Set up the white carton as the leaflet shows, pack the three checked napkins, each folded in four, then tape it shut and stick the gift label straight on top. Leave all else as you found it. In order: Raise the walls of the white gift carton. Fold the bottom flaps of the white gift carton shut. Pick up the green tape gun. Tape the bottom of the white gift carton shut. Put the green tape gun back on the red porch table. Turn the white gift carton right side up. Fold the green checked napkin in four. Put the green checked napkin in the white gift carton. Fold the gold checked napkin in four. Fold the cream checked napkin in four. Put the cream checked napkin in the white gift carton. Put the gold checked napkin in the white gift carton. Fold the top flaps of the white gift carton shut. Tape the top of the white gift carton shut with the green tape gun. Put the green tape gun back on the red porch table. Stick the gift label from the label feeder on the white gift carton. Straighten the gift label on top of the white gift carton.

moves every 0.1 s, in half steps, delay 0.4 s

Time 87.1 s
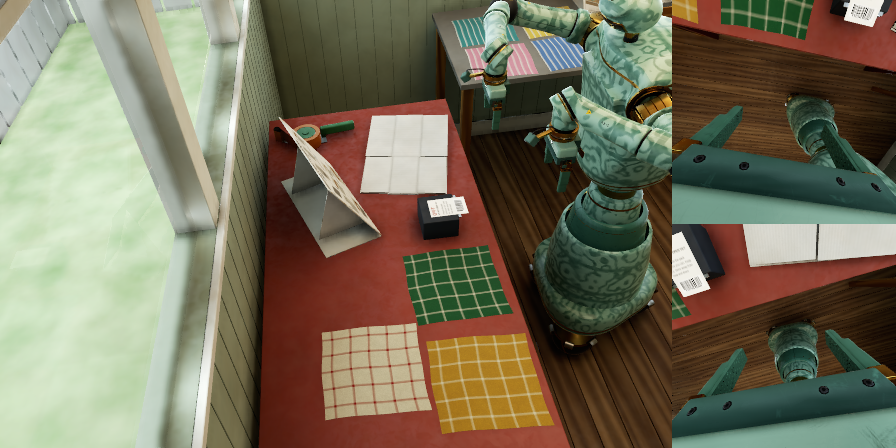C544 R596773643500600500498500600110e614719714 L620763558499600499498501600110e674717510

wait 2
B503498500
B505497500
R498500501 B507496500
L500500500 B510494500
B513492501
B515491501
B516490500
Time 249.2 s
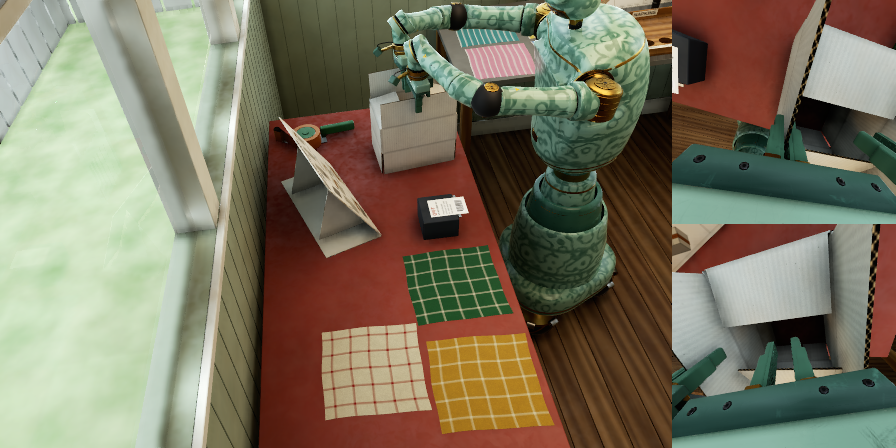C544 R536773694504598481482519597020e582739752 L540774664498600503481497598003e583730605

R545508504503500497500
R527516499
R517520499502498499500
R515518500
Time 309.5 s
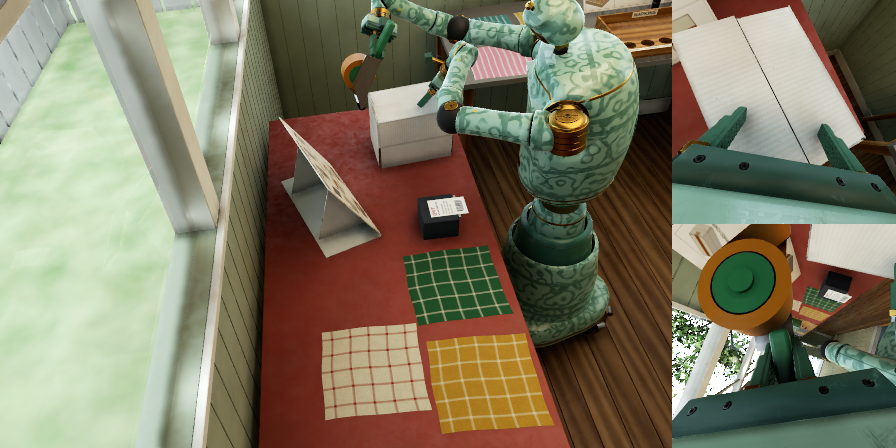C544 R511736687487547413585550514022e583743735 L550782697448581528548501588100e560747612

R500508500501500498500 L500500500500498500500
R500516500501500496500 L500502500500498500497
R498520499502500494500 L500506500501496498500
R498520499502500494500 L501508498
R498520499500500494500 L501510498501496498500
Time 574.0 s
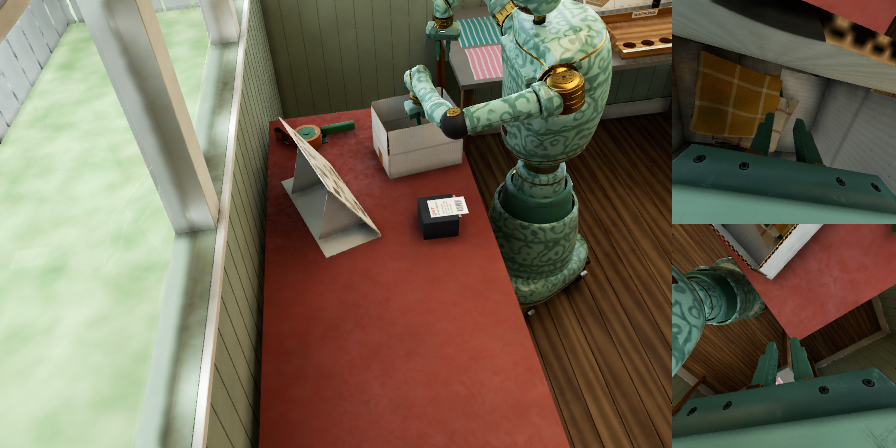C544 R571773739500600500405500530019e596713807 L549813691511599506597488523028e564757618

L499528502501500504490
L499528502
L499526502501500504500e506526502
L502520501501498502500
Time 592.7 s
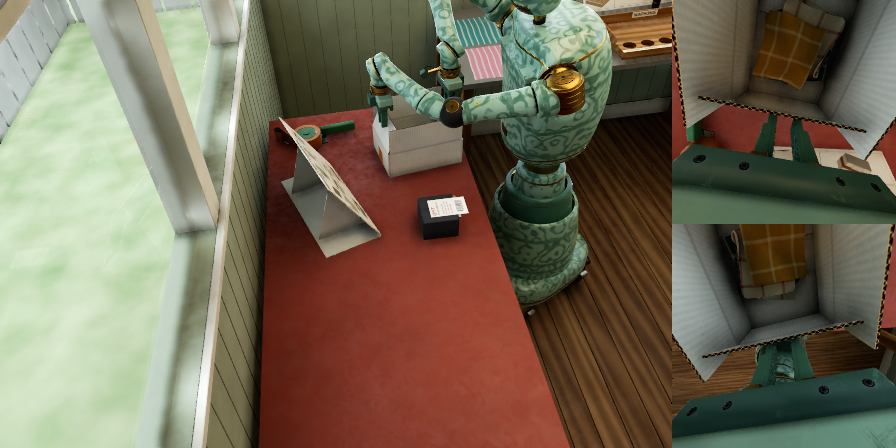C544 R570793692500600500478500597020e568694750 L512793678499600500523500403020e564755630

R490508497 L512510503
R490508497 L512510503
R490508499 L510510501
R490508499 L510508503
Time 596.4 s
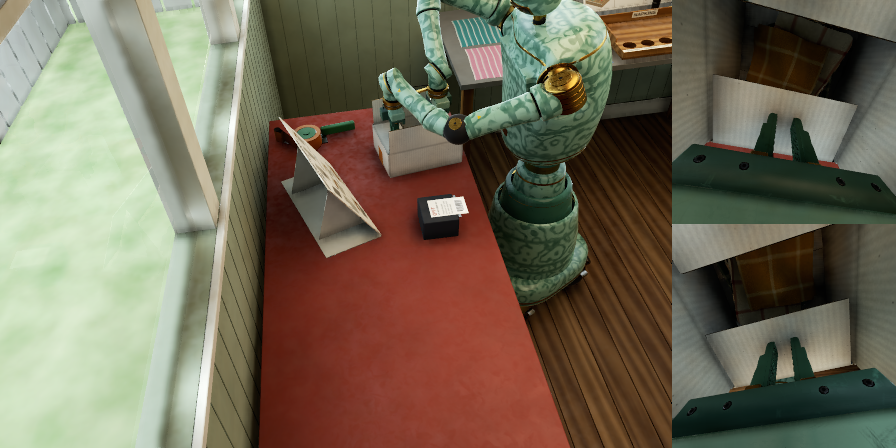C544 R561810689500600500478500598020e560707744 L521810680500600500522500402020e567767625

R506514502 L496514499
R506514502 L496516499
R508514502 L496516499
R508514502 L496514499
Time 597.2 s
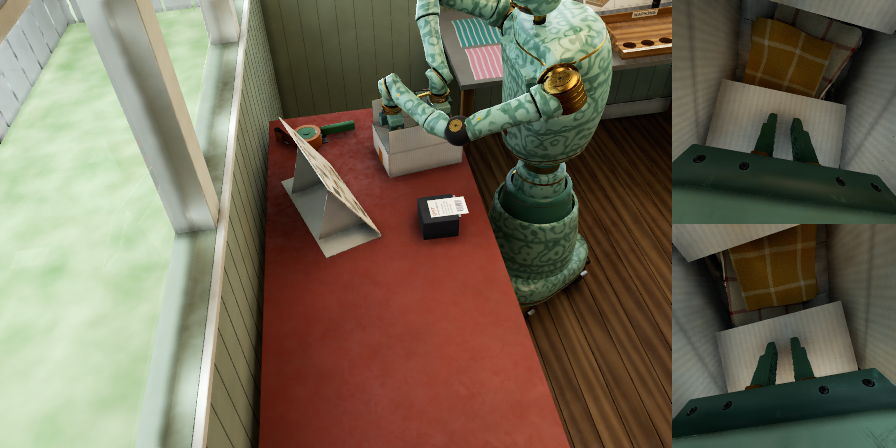C544 R562814690500600500478500598020e559710743 L520815680500600499522499402020e568769627

L499504498
hold
hold
hold
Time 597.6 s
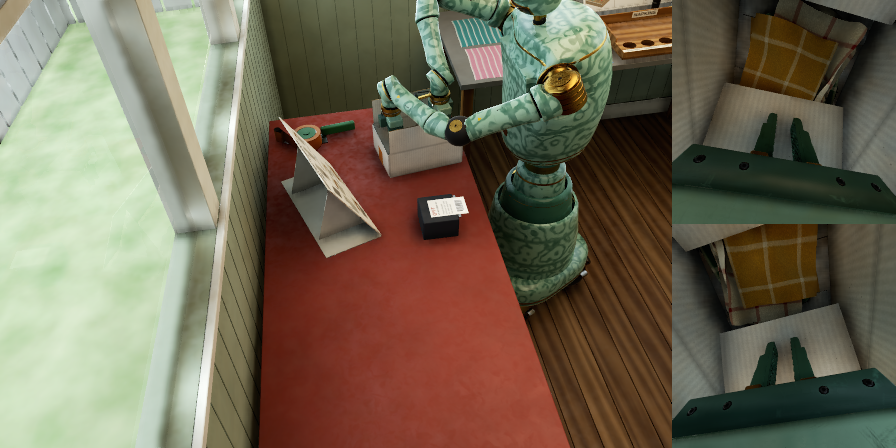C544 R562816690500600500478500598020e558711743 L520816679500600500522500402021e568770627

R502502501 L500500500
R502490501 L500490500
R502476501 L499476498
R506470502 L499468498
R506470502 L498468499
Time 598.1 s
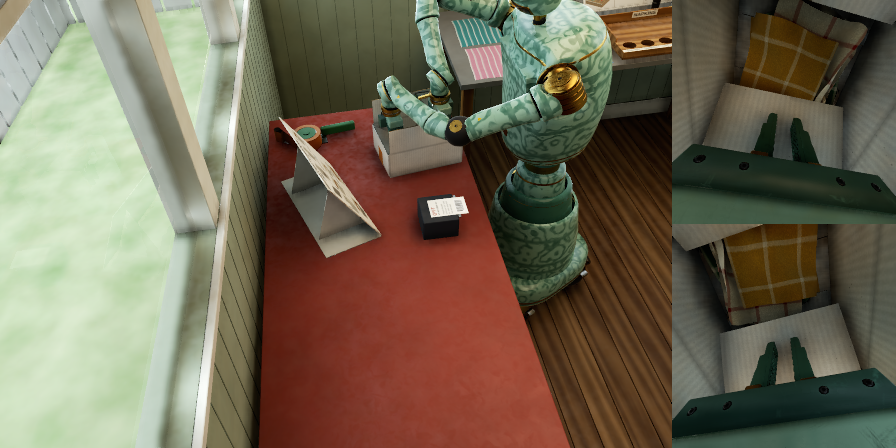C544 R562816690500600500478500598020e558711743 L520816679500600500522500402020e568770627

R504470501 L498468499
R502468501 L499468498500500500497
R502466499 L501466498
R502464499 L501462498
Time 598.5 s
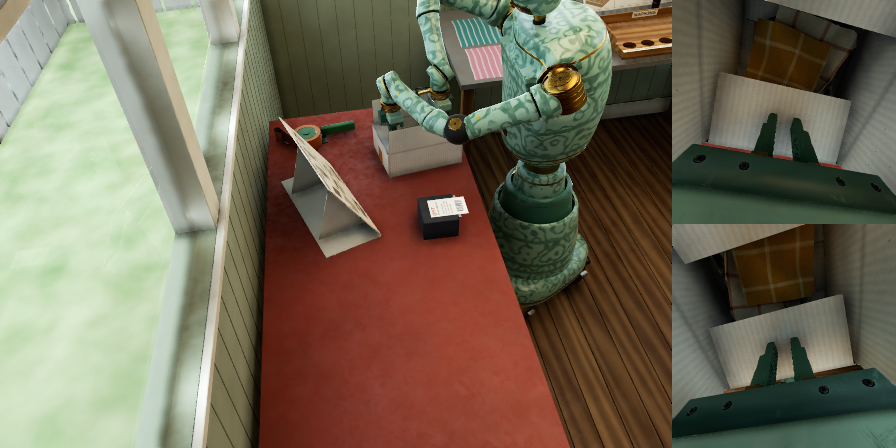C544 R563811690500600500478500598020e560708744 L520811679500600500522500402020e568768626

R500462500 L501462496
R502462501 L501462496500500500496
R502462499 L502462499
R502464501500496500500 L503462497500498500500
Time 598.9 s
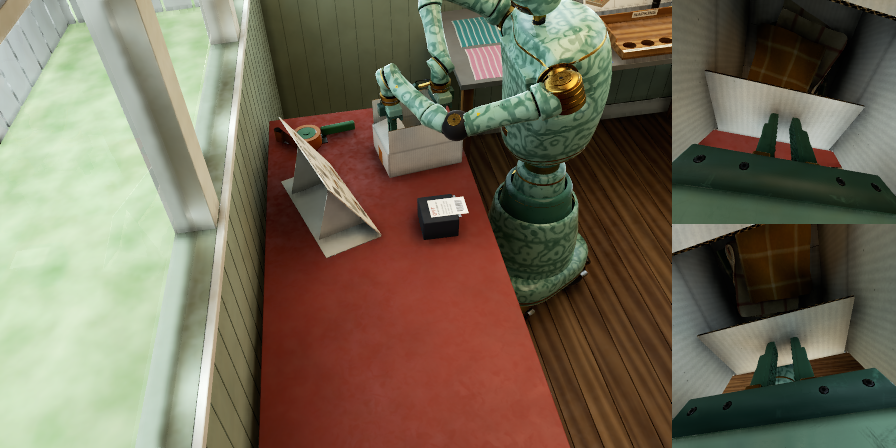C544 R563804690500600500478500598020e562704747 L519804679500600500522500403017e566764626

R495476503500484500500 L509466490502486501500
R492492506501470498500 L515472485506472500497
R490500506500464500500 L516474482507464498500
R488500505500464500503 L516474482507464498500
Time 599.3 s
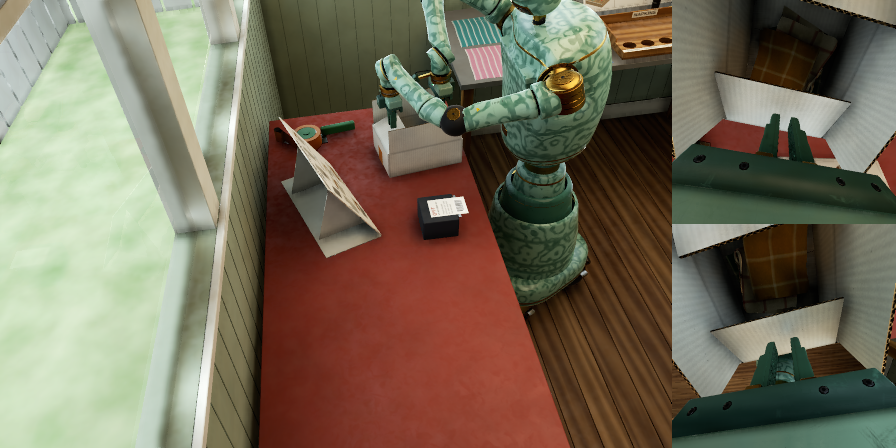C544 R563795690500600500478500598020e565699749 L520795678500600500523500403013e565758625

R490498506500464500500 L516472482507464498500
R490498506500464500500 L516472482507464498500
R490498506500464500500 L515472483509464498500
R490498506500464500500 L516472482509464498503e507490462
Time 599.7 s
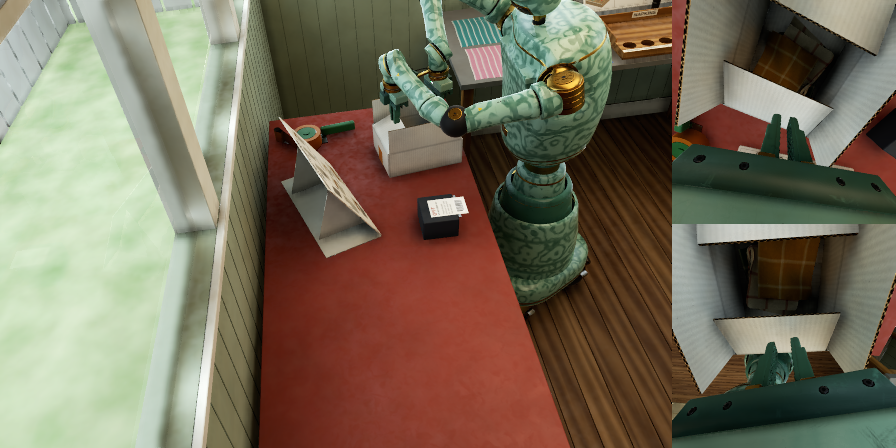C544 R561793691500600500457500590020e565701753 L522789675499600504543504410010e564754618

R490498507499466502500 L516474482507464498500
R490498507501466502506 L515476483507464498494
R490498506502470501500 L517484484507466496500
R489500503500476500511 L517492484510466494500
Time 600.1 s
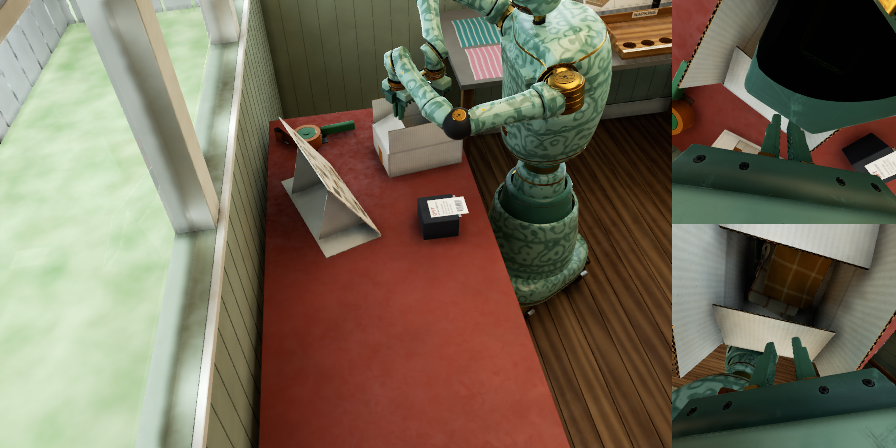C544 R558793692501600500433501574023e563705757 L525783671498599510566509426011e564750609

R489500501500480500500 L516498486509466496500
R489498503500480500505 L516500486509466496500
R489498503500480500500 L516498486510466494500
R489500503500480500505 L516498486510466494500
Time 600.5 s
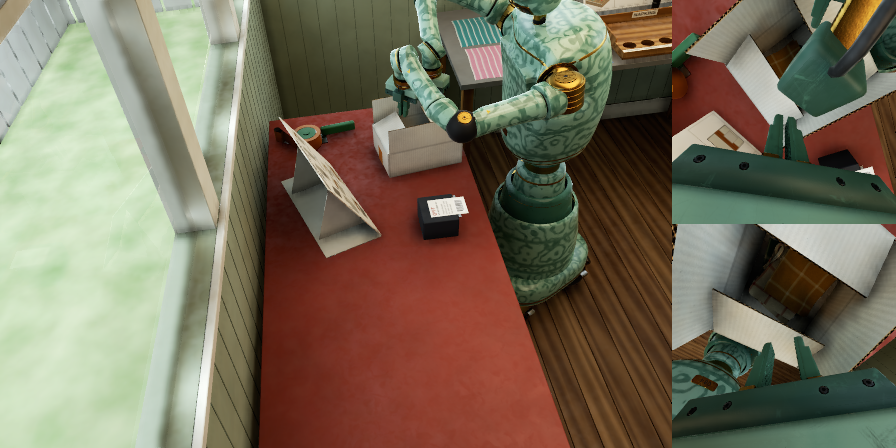C544 R556793694500600500417500556034e562708760 L529779667496599515584512447005e566747601

R489500503500480500500 L516498486509466496504
R489500503499478502506 L517498484509466496504
R489498503499478502500 L519498485510466494500
R489498503500480500505 L516498486510466494492e516508471
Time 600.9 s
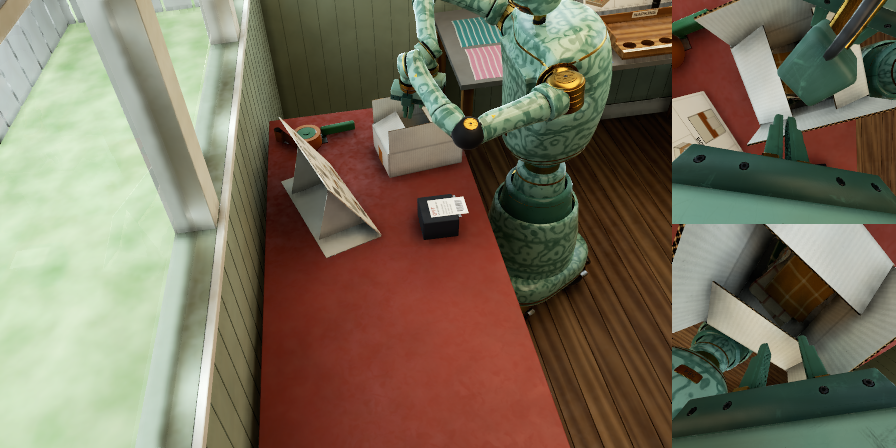C544 R553793694500600500409500542044e561711761 L532778664494597522595512473005e569747593

R489500503502480501500 L516498486509466496500
R489500503500480500505 L516498486509466496500
R489498501500480500500 L516500486509466496500
R489498503500480500505 L515498485509468496500
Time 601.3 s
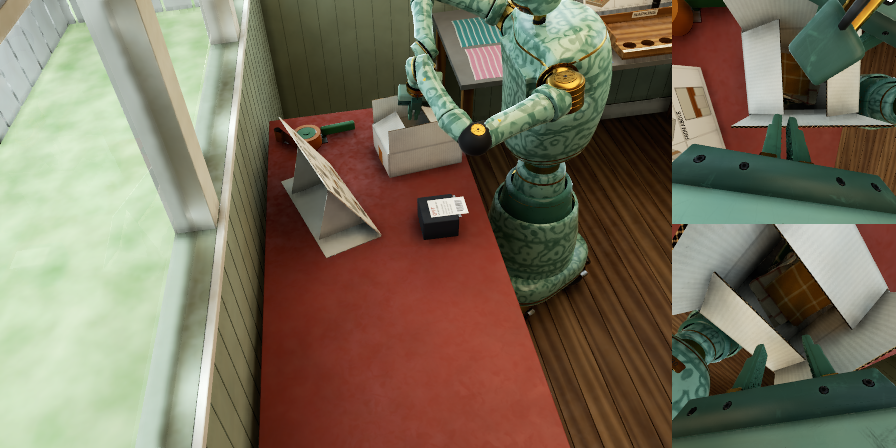C544 R550793695500600500404500526055e560713763 L536778661490596527599510500000e572747585

R489500503500478500500 L515498483510466494500
R489500503499478502505 L517498484510466494500
R489500503499480502500 L516498486509466496500
R489500503500482500510 L516498486509466496500
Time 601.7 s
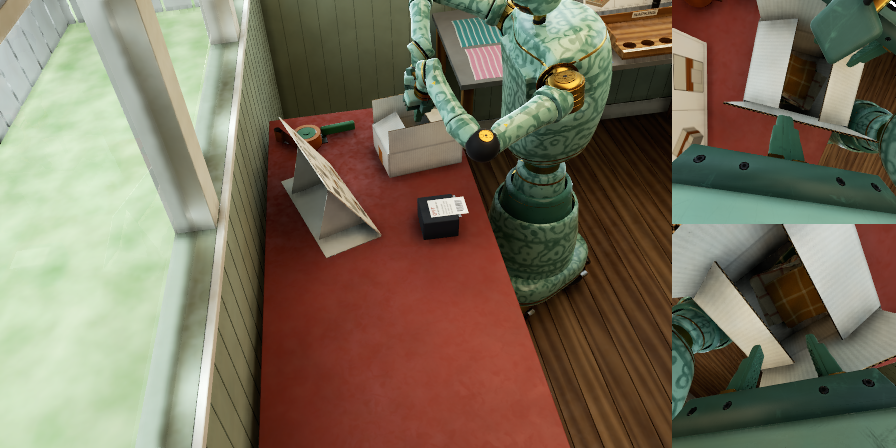C544 R547793695500600500401500511065e560716764 L539778658484594531596507527000e576748579

R489502501502484501500 L520504489513470497500
R488504499502488501509 L522510496517472499500
R490504499500492500500 L523514498519472499500
R489504501500492500509 L523512498519472499500
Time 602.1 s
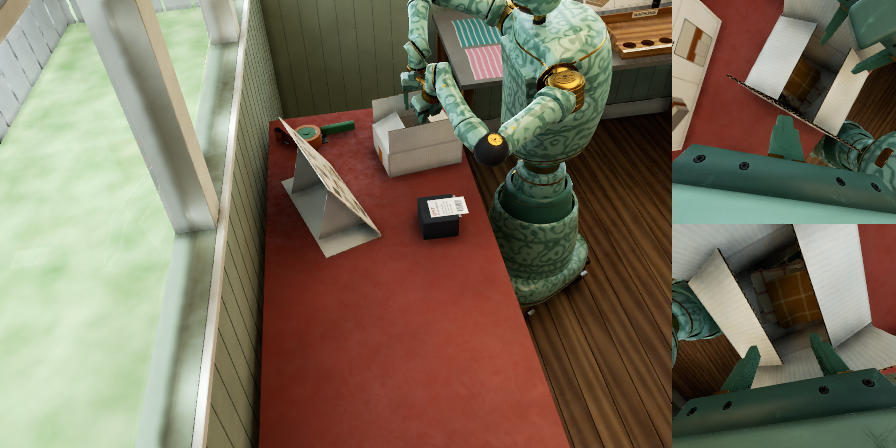C544 R544793696500600500400500495079e559718765 L542778654479592533585501552000e581748573

R489504501499492502500 L525512499518474501500
R490504499499490502510 L524514496518474501500
R490504499500490500500 L524514496519472499500
R490504499500492500500 L521510498517474499500
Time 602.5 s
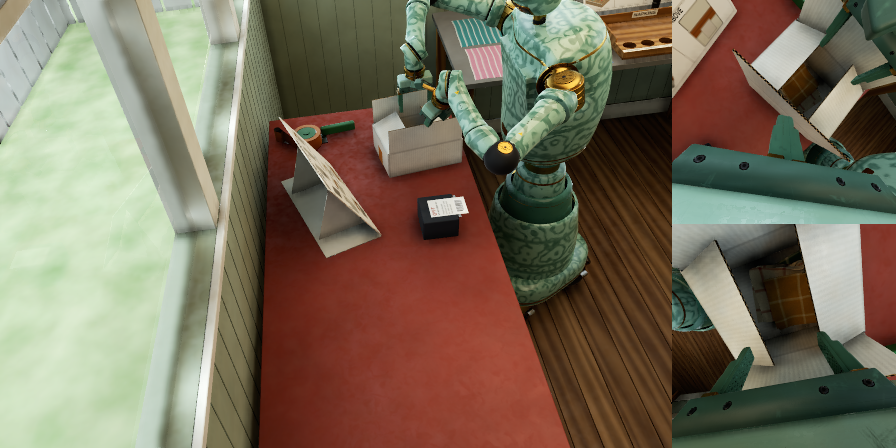C544 R542794696500600500401500486098e559720764 L547780653471587539572492569000e586750567

L515506500511484499500
R500502500
hold
hold
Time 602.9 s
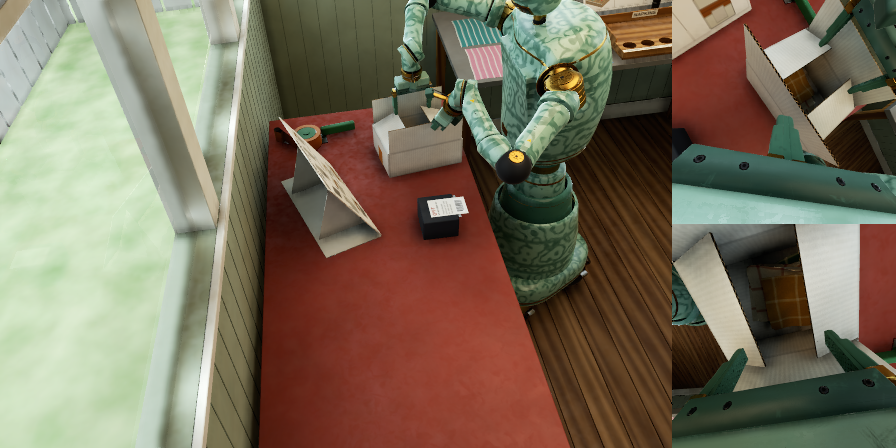C544 R539795696500600500402500479108e558722764 L552783652462581544556482581000e593755561

hold
R500502500
R500508500 L499502502
R500510500 L499502504
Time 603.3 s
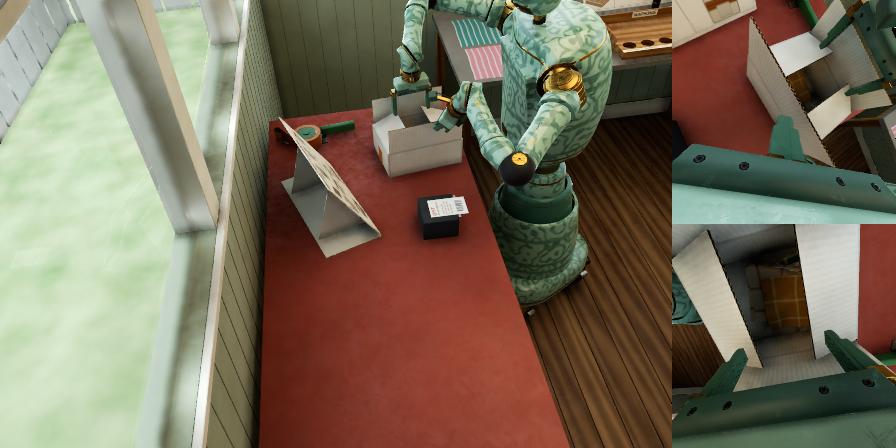C544 R539795696500600500403500478108e558723764 L553784652461580545552479583000e596756560

R499510502 L501502504
R501510502 L501502502499502502500
R502512501 L501502502
R500512500 L499502504
R500510500
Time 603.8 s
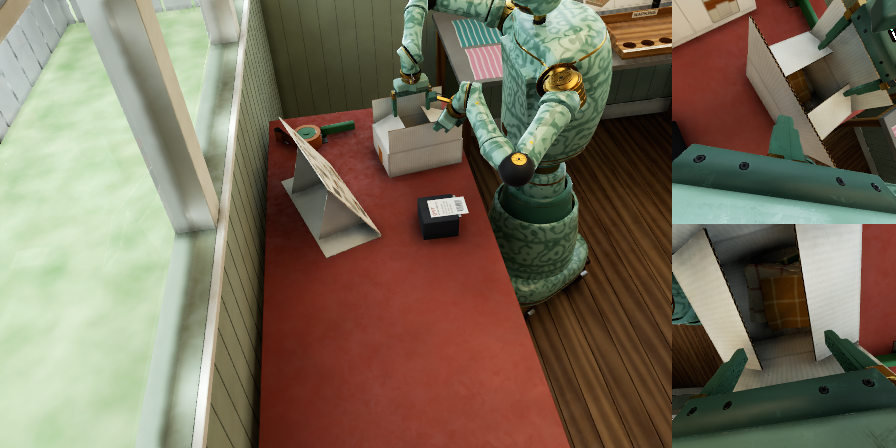C544 R539797696500600500402500478108e558724764 L553784653461580545552479583000e595756560

R500510500 L499502502
R500510500 L501502502
R500510500 L501502504
R500510500500498500500
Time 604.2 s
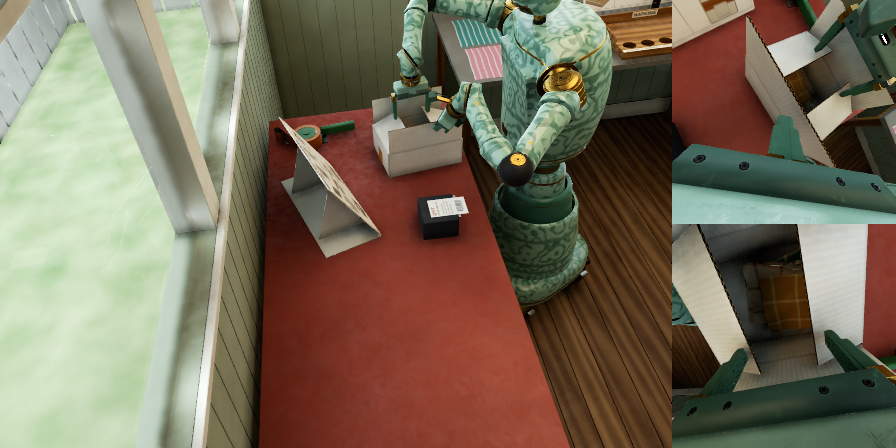C544 R539800696500600500403500478108e557726764 L553785653461580545553479582000e595757561

R502512501 L499502502
R502512501 L499502504
R499510502 L501502504500502500500
R499510502
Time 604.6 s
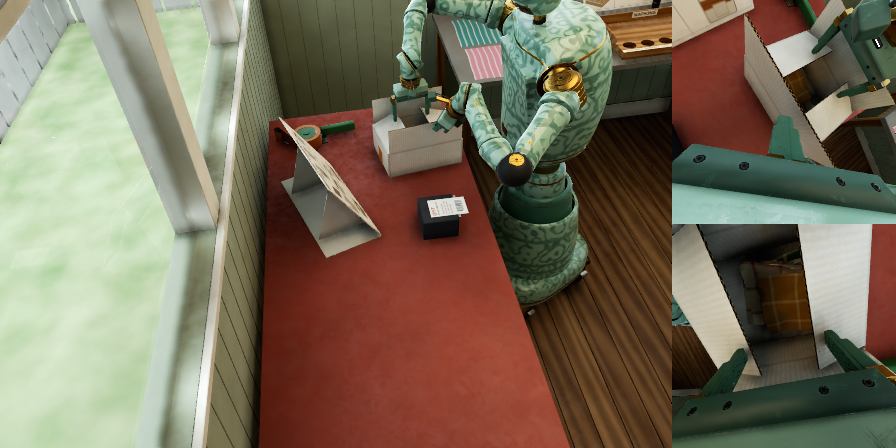C544 R538802696500600500403500478108e557727763 L553785654461580545553479582000e594757561

R500512500 L499502502
R500512500 L499502504
R500512500 L501502504
R500512500 L501502504
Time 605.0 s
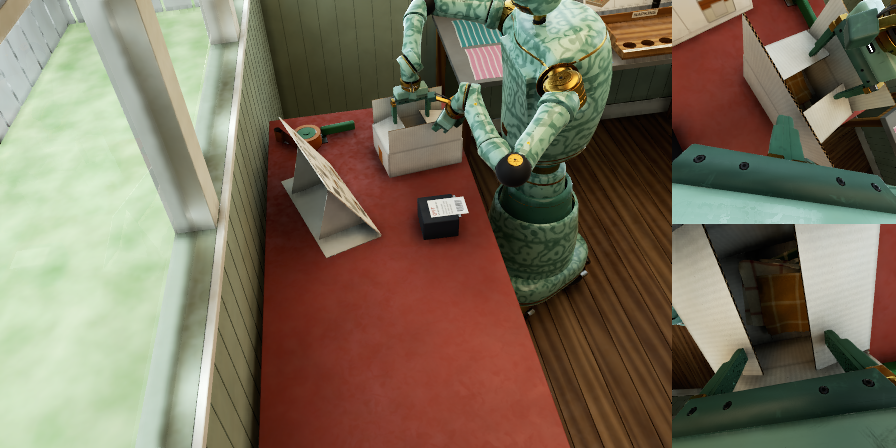C544 R538804696500600500403500477108e556729763 L552786655461580545553479582000e594758562

R500512500
R501512502 L499502502
R501512502 L499502502
R499512502 L501502504500502500500
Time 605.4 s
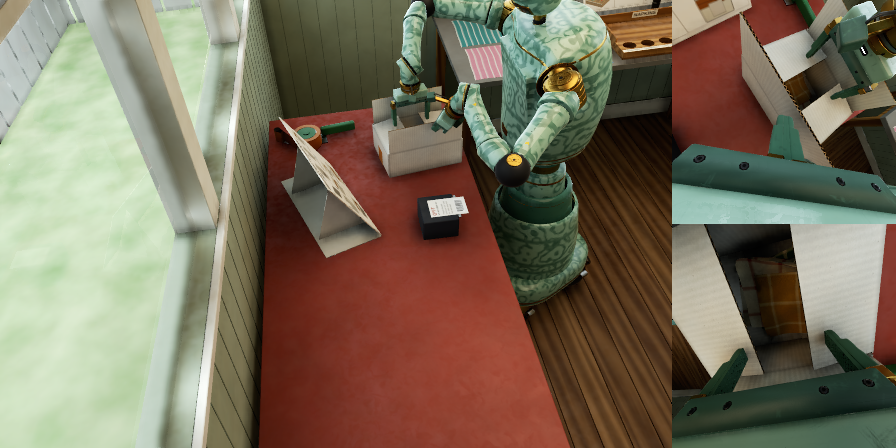C544 R538807696500600500403500477108e556731763 L552786655461580545553479582000e593758562

R500512500 L501502504
R499512502
L499500502
hold
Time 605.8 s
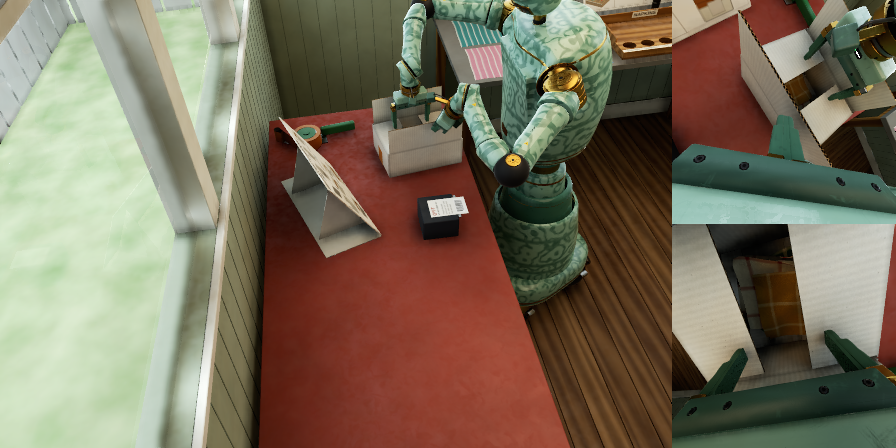C544 R538809696500600500403500477108e556732763 L552787656461580545553479582000e593759563

hold
hold
L501498504e496510507
L499498510e491508510
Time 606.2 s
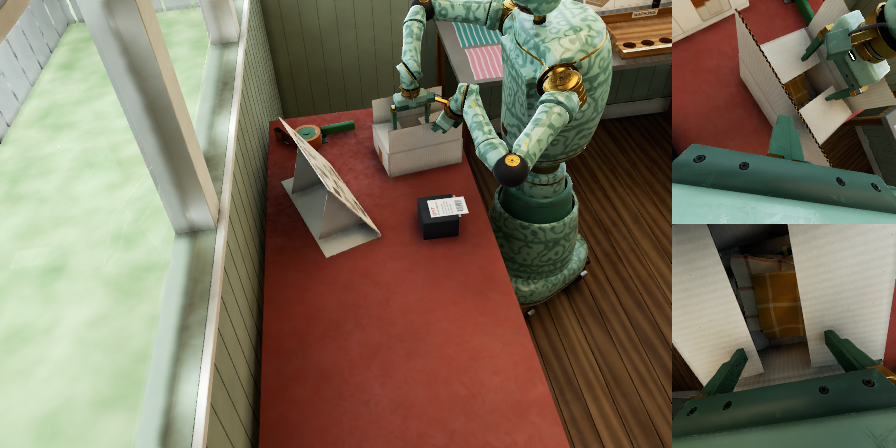C544 R538811696500600500403500477108e556734763 L552788656461580546554479582000e593759563

L499500512
L499498512
L499498512
L499498512
L499500512
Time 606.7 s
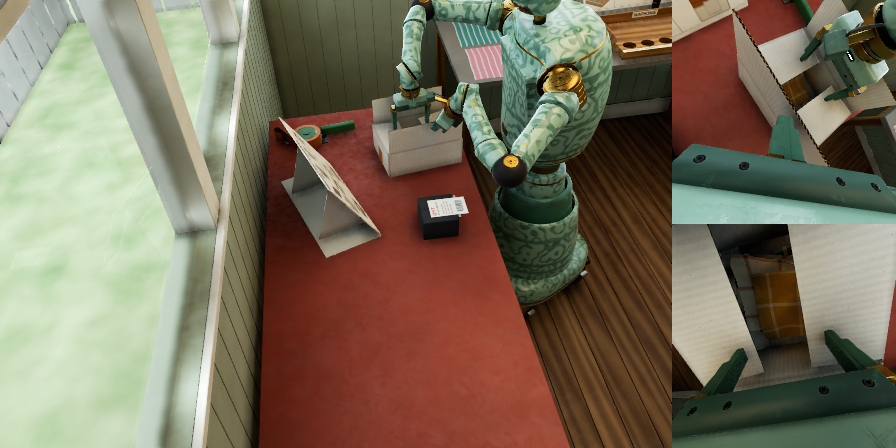C544 R538811696500600500403500477108e556734763 L552787658461580546554479582000e592760564

L497500512
L497500512
L497500512
L499500512
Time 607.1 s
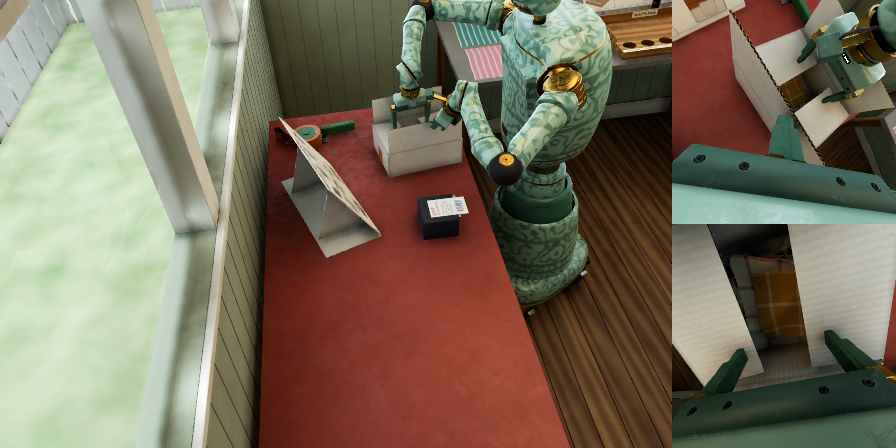C544 R538811696500600500403500477108e556734763 L551787660461580546554480582000e589760567

L499500512
L498502514
L498504514
L499504512
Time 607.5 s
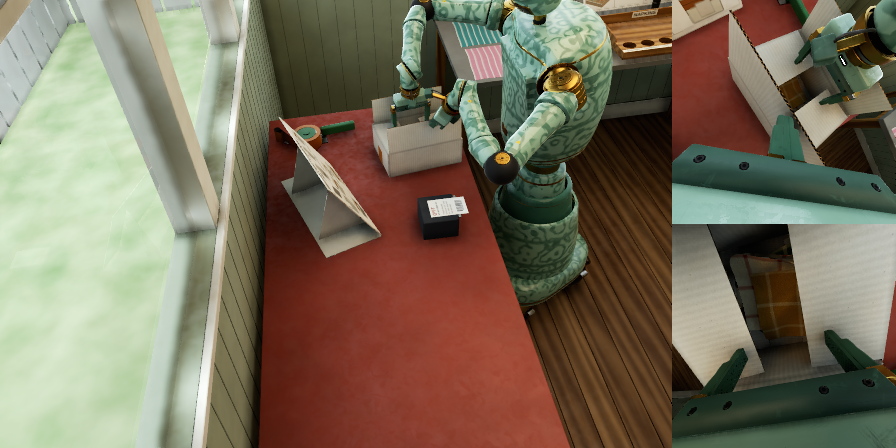C544 R538811696500600500403500477108e556734763 L551787662461580546554479582000e587760569

L499506512
L498506514
L498506514
L497506512
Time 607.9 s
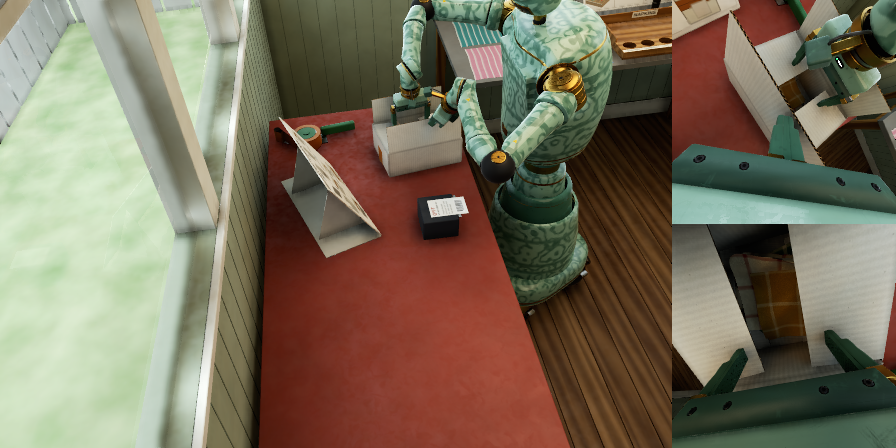C544 R538811696500600500403500477108e556734763 L550788665461580546554480582000e585761571

L497506512
L499508512
L497508512
L497510512
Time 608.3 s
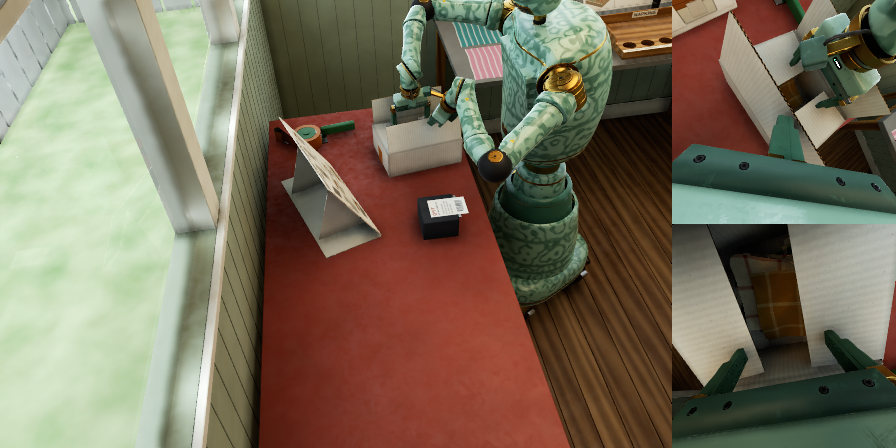C544 R538811696500600500403500477108e556734763 L550789667461580546554480582000e584762573

L497512510
L497512510
L497514510
L499514510
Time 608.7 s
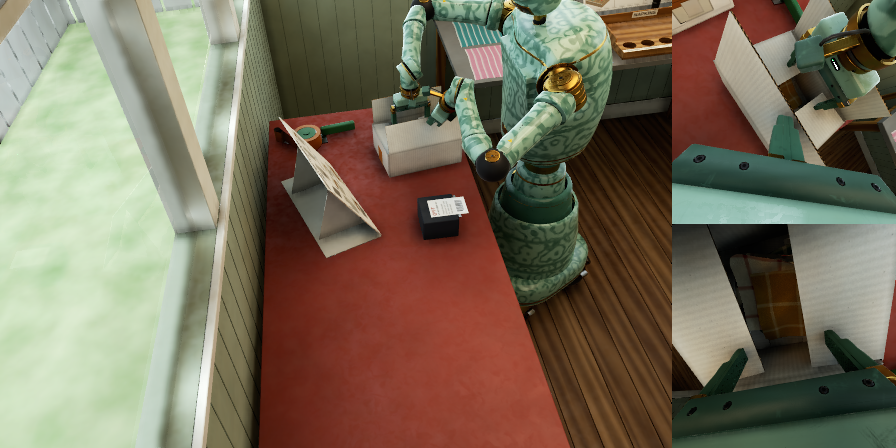C544 R538811696500600500403500477108e556734763 L550789669461580546554480582000e583762574

L500514508
L500514508
L500514508
L500514506
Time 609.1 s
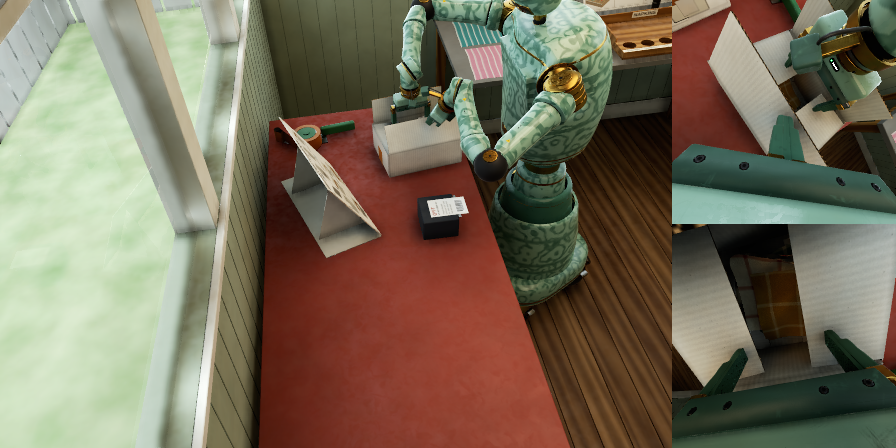C544 R538811696500600500403500477108e556734763 L549791671461580546554479581000e582764576

L500516506
L500516506
L498516506
L498516506
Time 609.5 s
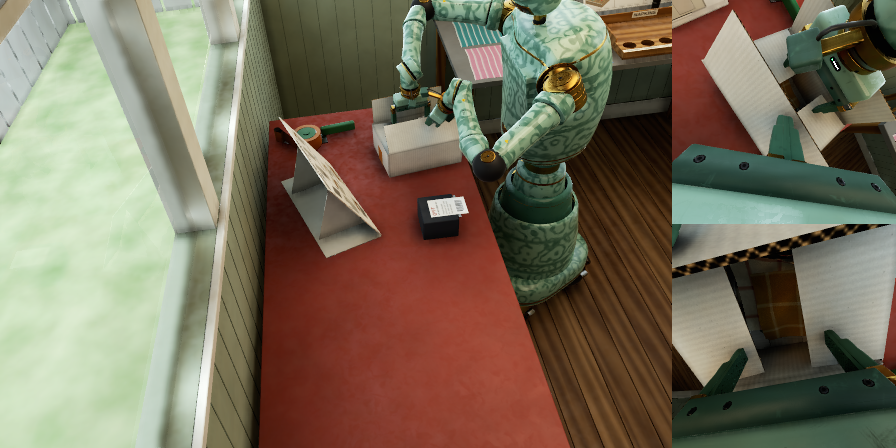C544 R538811696500600500403500477108e556734763 L549793673461580546554479582000e581765578

L498516506
hold
hold
L501508498
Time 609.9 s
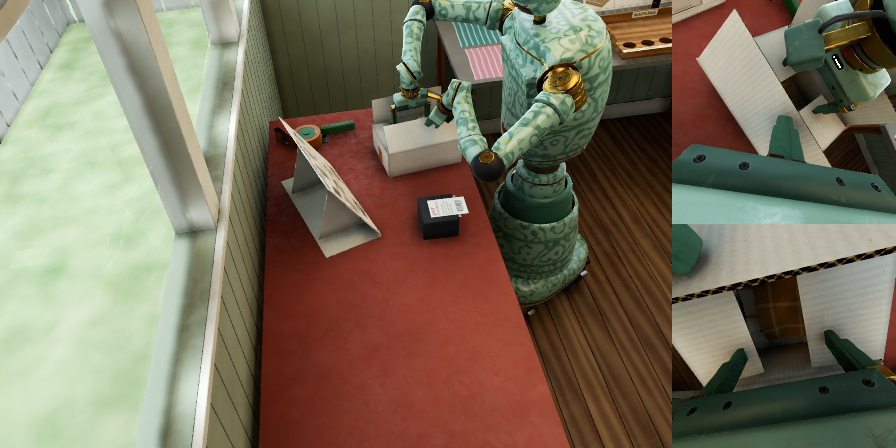C544 R538811696500600500403500477108e556734763 L548795674461580546554479582000e581767579

hold
hold
hold
L500510500
L500514500
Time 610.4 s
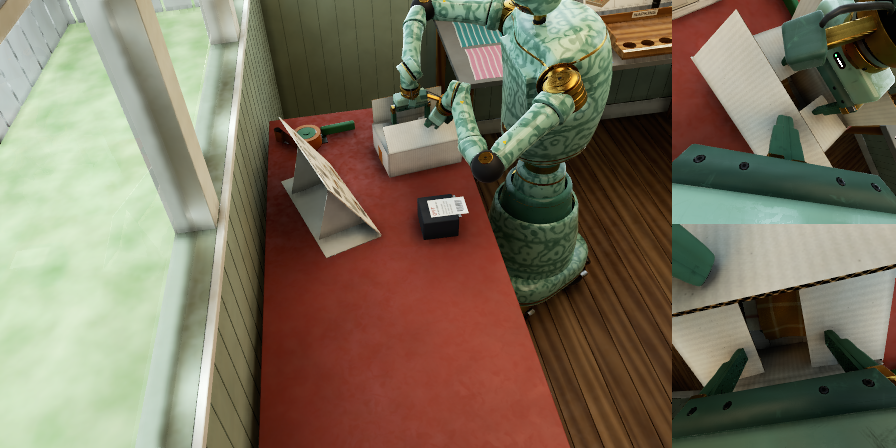C544 R538811696500600500403500477108e556734763 L548796675461580546554479581000e581768580

L500518500498498499500
L500518500
L500518500497500497500
L500518500
L500518500
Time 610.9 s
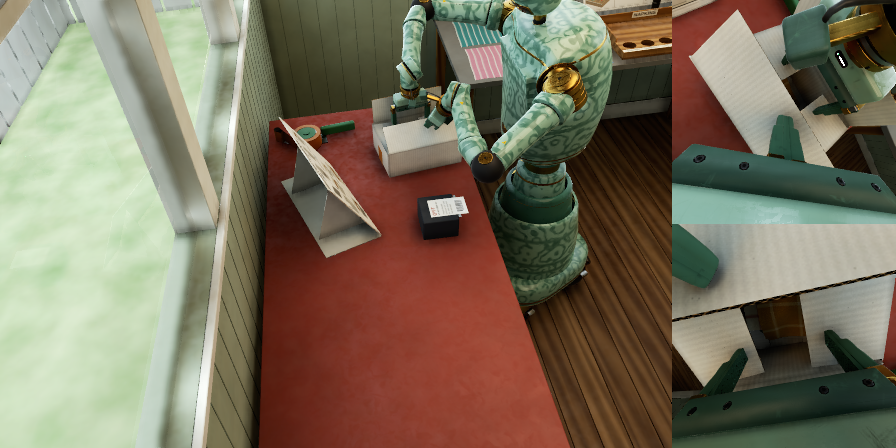C544 R538811696500600500403500477108e556734763 L548797675461580546554479582000e581768580

L502518501
L502518499
L502518499
L501518498
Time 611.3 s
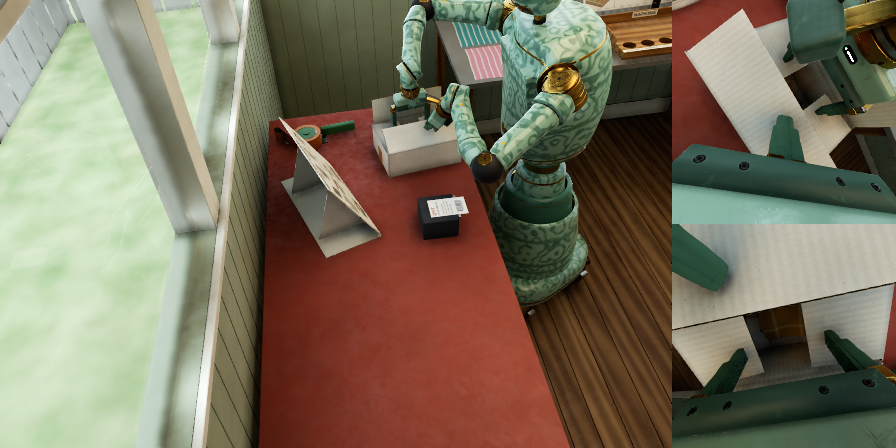C544 R538811696500600500403500477108e556734763 L548800676461580546553479582000e581770581

L501518498
L501518498
L501518498
hold
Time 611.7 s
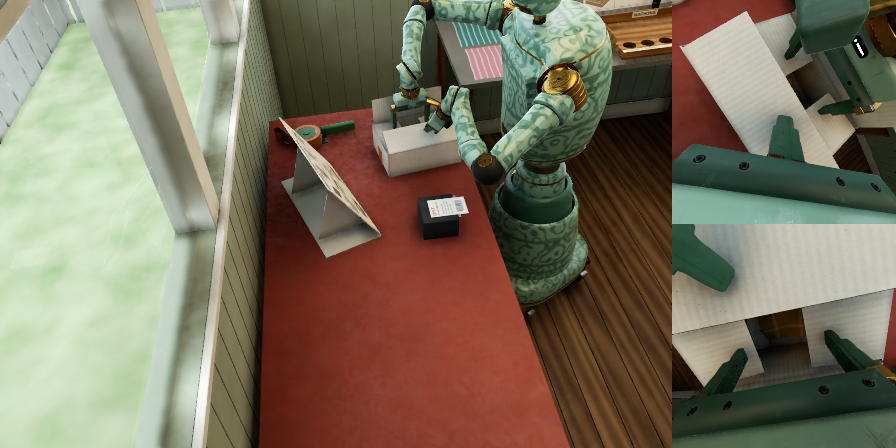C544 R538811696500600500403500477108e556734763 L548802676461580546553479582000e582771581

hold
hold
R501494498 L502508494
R501486498 L502512494
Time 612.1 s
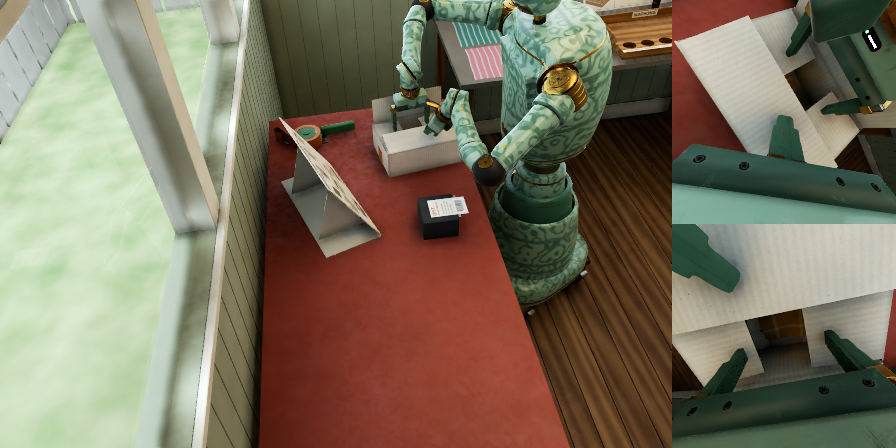C544 R538811696500600500403500477108e556734763 L548805676461580546554479582000e582773581

R500482500 L502512492
R500480500 L502512492
R499474502500500500497
R501466504500500500495 L501510496
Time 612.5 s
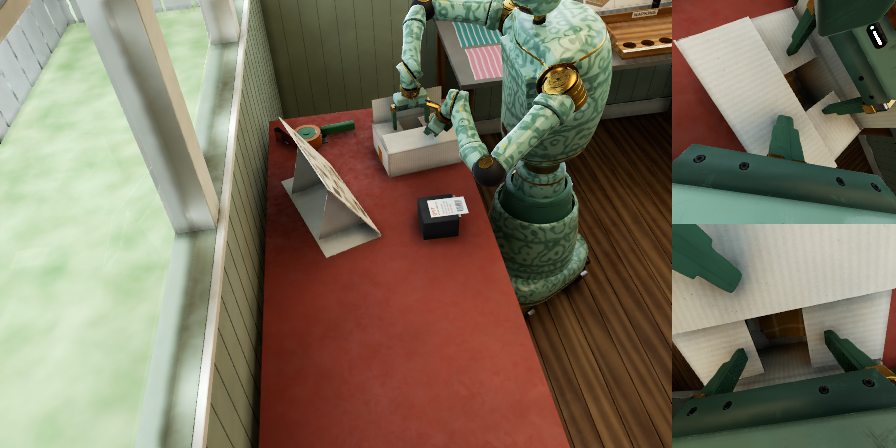C544 R538810696500600500403500477108e556733763 L548805676461580546554479582000e583773581

R501462504
R498464506501500498497e507472506 L501508496
R498464506 L501508496
R499462504500500500483
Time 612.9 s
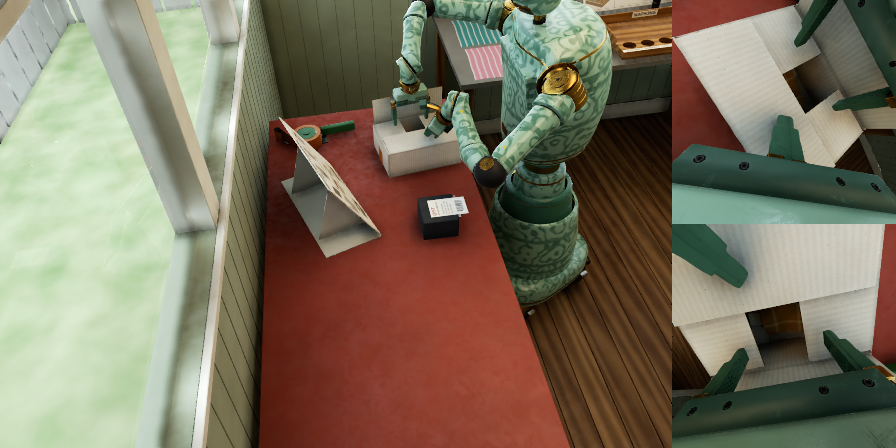C544 R538805697500600500403500477103e556730764 L548806676461580546554479582000e583774581

R496452505494500498500
R496440507487500496483
R496434507485502496500
R493438509484502498490
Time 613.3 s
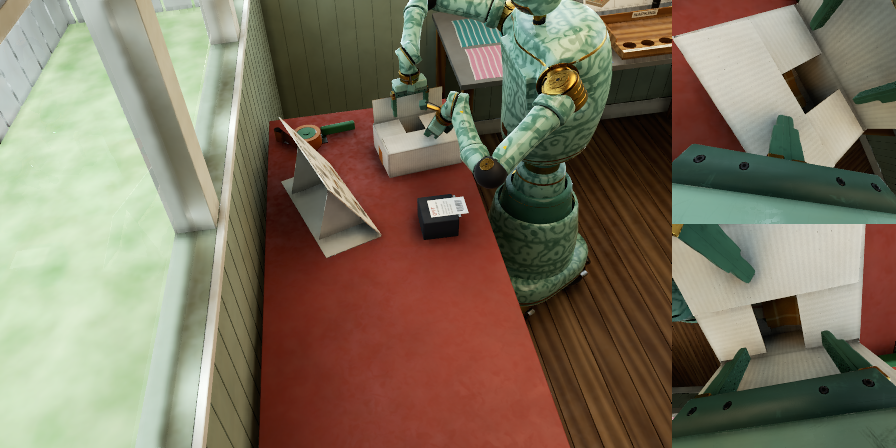C544 R538797698501600500403501477086e558725765 L548806676461580546554479582000e584774580

R490462520480500496500
R488490536479500494490
R486500544479502494500
R486500542480502496490
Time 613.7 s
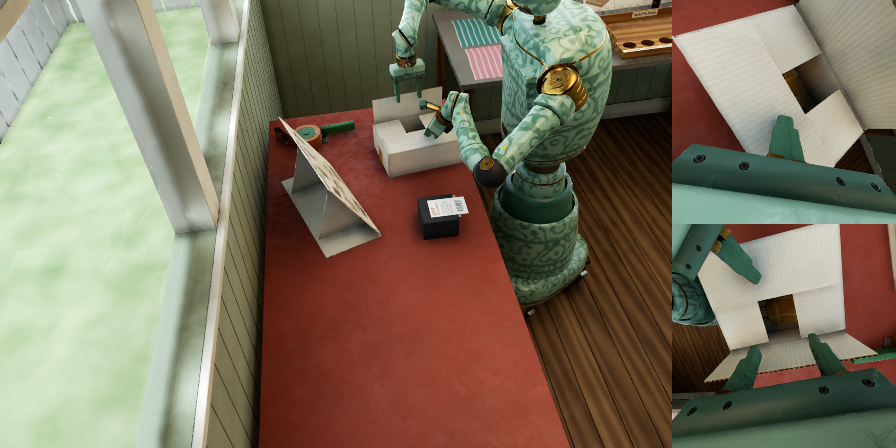C544 R537784699502600491403500478056e561720771 L548806676461580546554479582000e584774580

R486500542480502496500
R485502537481502495497
R490518520487500496500
R495532503492500498497
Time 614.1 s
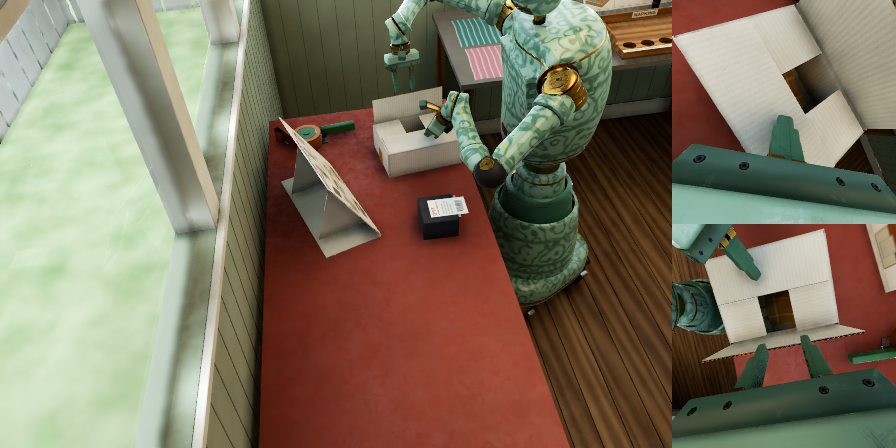C544 R534781707506597475402500479036e566724783 L548806676461580546554479582000e584774580

R497538495494500498500
R498536493494500498500
R499522496
hold
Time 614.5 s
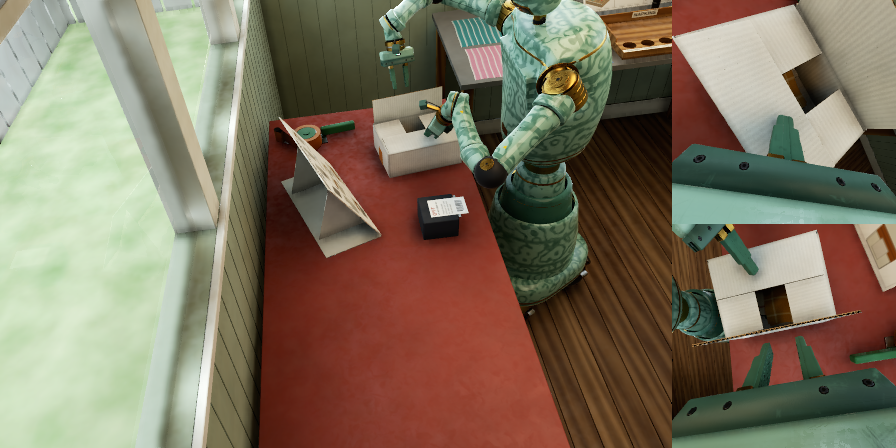C544 R531784714508593463402500479030e571731791 L548806676461580545554480582000e584774580

hold
R501500498
R503502497
R506504493499502502500
